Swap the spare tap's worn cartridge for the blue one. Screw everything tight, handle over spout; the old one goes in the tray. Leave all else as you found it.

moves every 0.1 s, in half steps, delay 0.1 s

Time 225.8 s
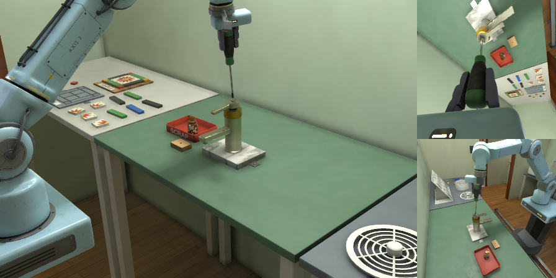C525 R507588584504599513407508464029e446535522

hold
hold
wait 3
R499500502
R499502502500498500500
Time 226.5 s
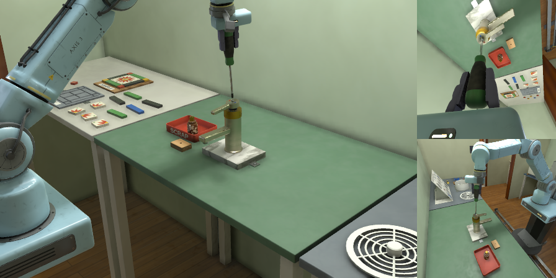C525 R507588584504599513407508463029e446535522

R499508502
R499510502500502500500
R499510504500518500500
R498510506502536501500
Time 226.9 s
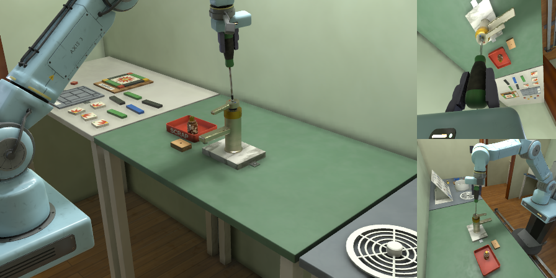C525 R507590585504599513406508467029e446535522

R498506508503564503500
R498506512505588506500
R500506513505600506500
R500506513507602506500
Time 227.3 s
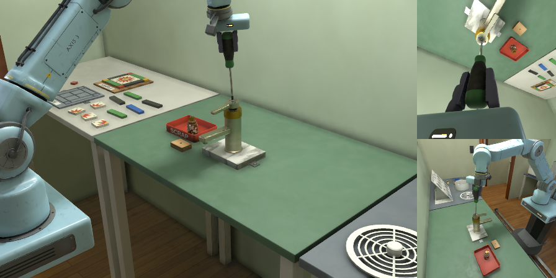C525 R506590587509599512404505527029e442535526

R505506512507602506500
R507506512506604508500
R509506511504604507500
R510506509506608508500
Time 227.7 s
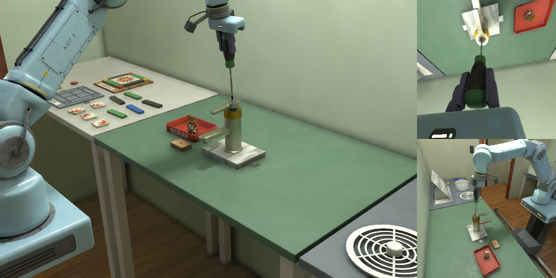C525 R508590589513599508450499587029e439538532

R511506505506608508500
R513506504506612508500
R514506502506614508500
R513506498506614508500
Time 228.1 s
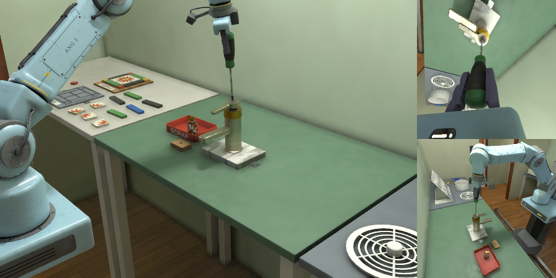C525 R511589590513599502542493591029e440546538

R512506493507612506500
R511506493507612506500
R509508490506612508500
R508508488506612508500
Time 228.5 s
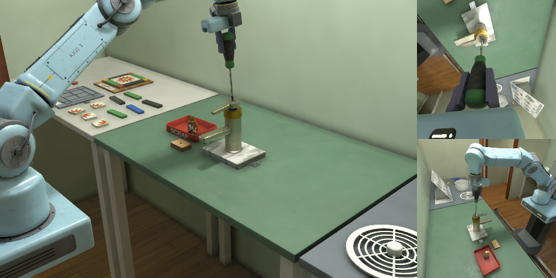C525 R513589589509600498592492539029e445553540

R506508487508616509500
R502508486506612508500
R500508487506612508500
R495508488506614508500
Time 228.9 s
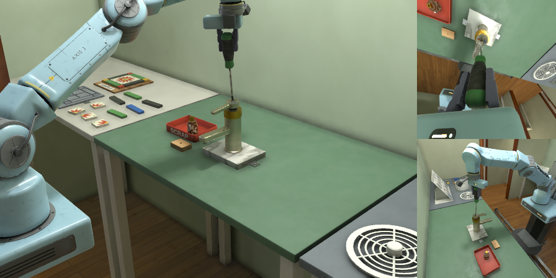C525 R513589586503600499589497455029e447555540

R493508489506612508500e477496514
R490508491506606508500e472496517
R492506493505588506500
R493500496503560505500
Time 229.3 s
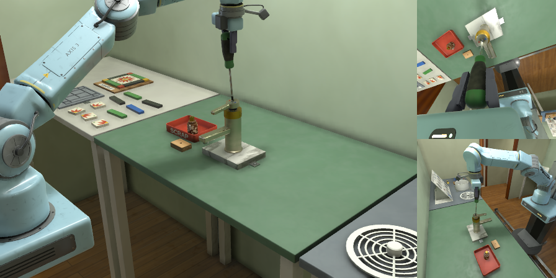C525 R512590583499600504532504405029e441553543

R496494499
R500488500500494500500
R503486503499464498500
R507494506495430496500
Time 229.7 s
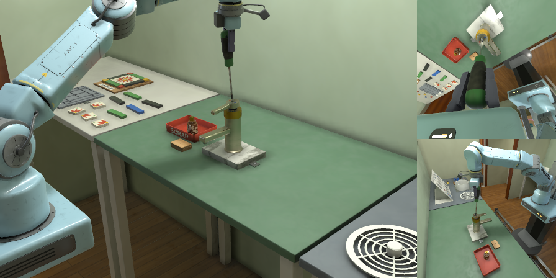C525 R512588584499600504534504406029e442553542

R508498507493406496500
R507498511495398494500
R507498512495392494500
R502498513493390494500
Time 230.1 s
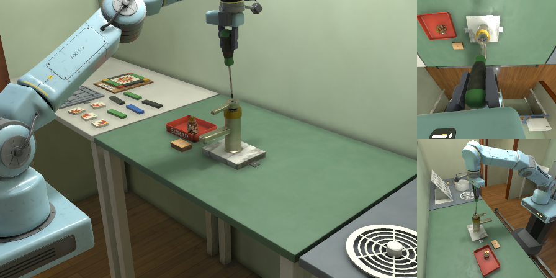C525 R513587586502600499590498456029e448556540

R500500513493392494500
R496498513493390494500
R494498513493388494500
R490500512493386494500
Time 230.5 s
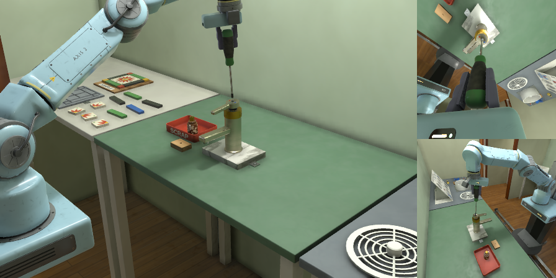C525 R513587589508600499592493538029e446554540

R489500509493388494500
R486500506493390494500
R487500502493388494500
R485498500493386494500
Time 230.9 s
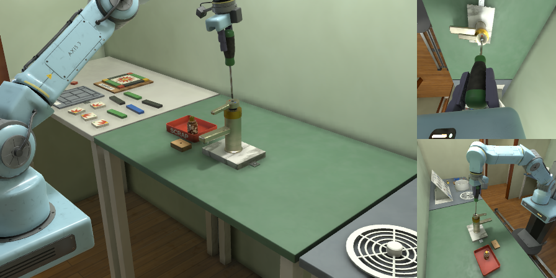C525 R510588590512599503531493595029e441546538

R486498498493388494500
R489500495493392494500
R490500493494394492500
R490500491493398494500e497474476
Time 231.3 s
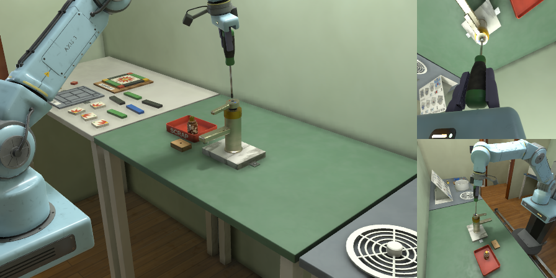C525 R508588589513599509450499586029e439538532

R493500489493398494500e502480478
R495500490495398494500e512486472
R498500487495398494500e517490472
R502498488495398494500
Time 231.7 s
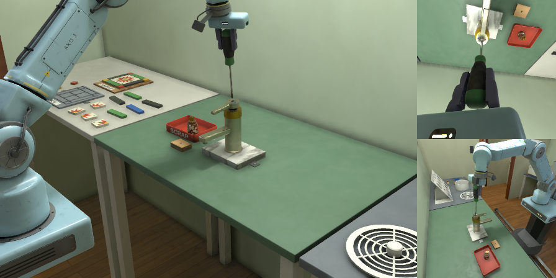C525 R506588587508599512404505526029e441535526

R503498488493400494500
R503500488495422494500
R502500492499444496500
R501498496499470498500
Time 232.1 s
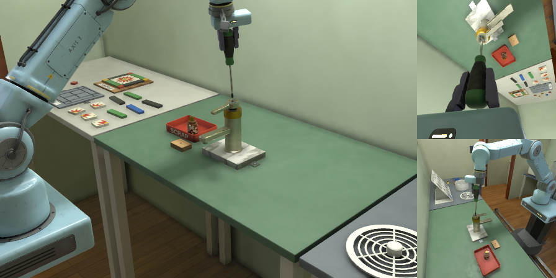C525 R507588585504599513406508467029e445535522

R502500499498488499500
hold
hold
R498498499
hold
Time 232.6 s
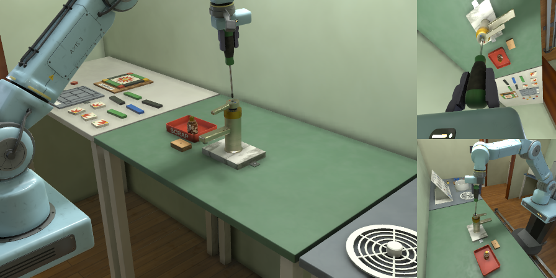C525 R507588584504599512408508462029e446535522

hold
R500502500
R500504500
R500508500
R500512500500502500500
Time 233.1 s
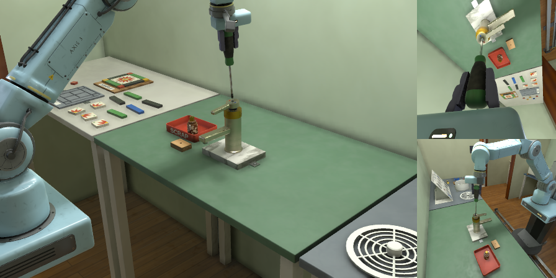C525 R507589584504599512408508462029e446535522

R499512502502516501500
R499510504501536502500
R497506510503564505500
R497506512505590506500
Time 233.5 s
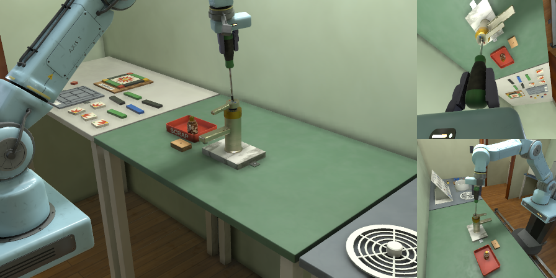C525 R507590585505599513402508481029e444535524

R498506514505600506500
R500506515504600507500
R504506514506602508500
R505506512506606508500
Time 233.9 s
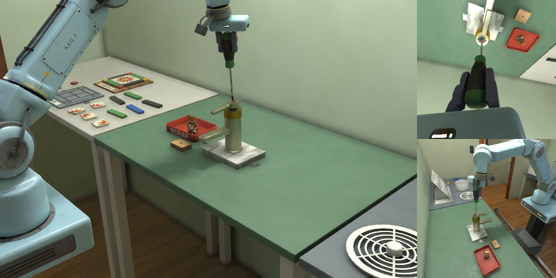C525 R507590588511599511415503553029e440536529

R507506511506608508500
R510506509506610508500
R510508507506608508500
R513508506506610508500
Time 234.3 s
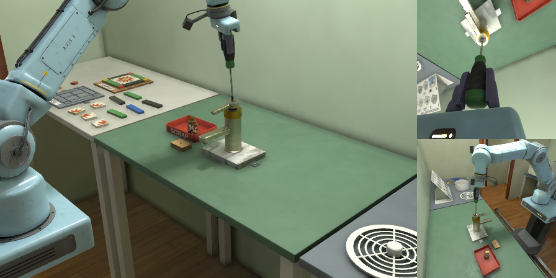C525 R509590590513599507480496598029e439541535

R514508502506614508500
R513508498506612508500
R512508495506612508500
R511508493506616508500
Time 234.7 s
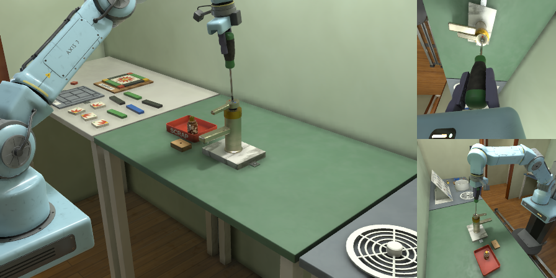C525 R511589590512599501560492579029e442550540

R509508490506616508500
R508508488506612508500
R504510487506612508500
R500510485506612508500
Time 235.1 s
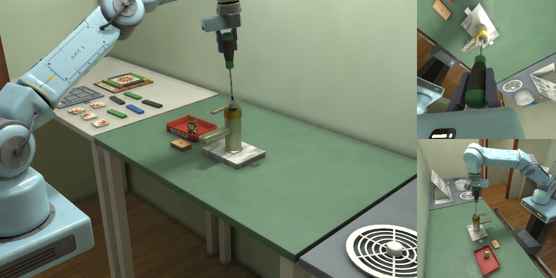C525 R513589587506600499600494505029e446554540

R498510487506614508500
R495510488505614510500e488504511
R493510489506610508500
R490510493504604507500
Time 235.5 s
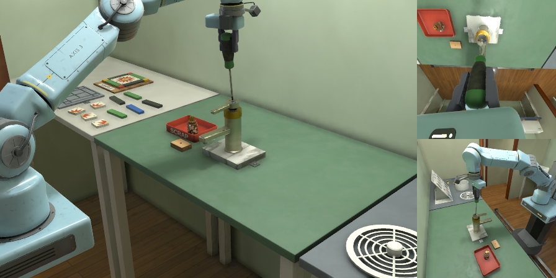C525 R513590584501600502569501428029e443554542

R491506495504586507500
R494502498503554505500
R496496499
R499490502498492499500
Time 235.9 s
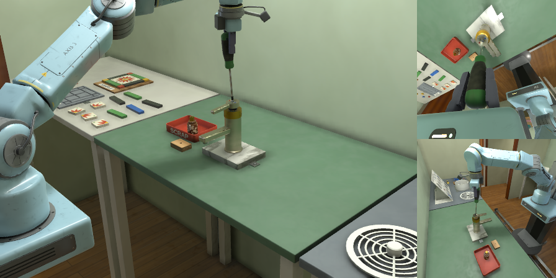C525 R511590583499600505522505403029e440553544

R503488503498458499500
R507494504497426497500
R508496509495406494500
R507498512493392494500
